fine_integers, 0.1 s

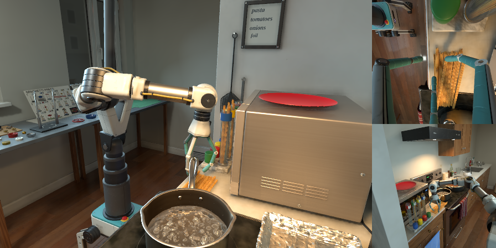R 625 -239 954, -10 -6 -99, 86 -51 -5, 67, tips 0 -40 194, 34 20 194, -35 20 196. Base. Camera 949 -994 1384, -41 86 -29, 90 44 2
62523,-23940,95441,27227,15560,-1733,6661,0,-3951,19375,3376,1952,19404,-3512,2039,19605,0,0,0

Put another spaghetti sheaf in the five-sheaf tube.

63168,-21810,94473,26703,16474,-1547,4550,0,-2779,16730,2457,1387,16759,-2463,1460,16744,-5,-10,0
